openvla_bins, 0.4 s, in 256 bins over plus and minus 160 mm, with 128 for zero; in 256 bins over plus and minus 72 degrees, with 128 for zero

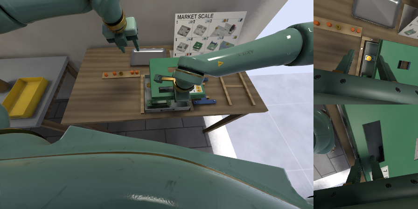R 86 -48 480, -1 19 98, -6 -98 19, 22. L -116 -245 458, 9 11 99, 99 -8 -8, 54. Base. Camera 567, 0 -45 -90

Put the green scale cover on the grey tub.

108 143 153 128 128 128 0 128 128 128 128 128 128 125 128 128 128
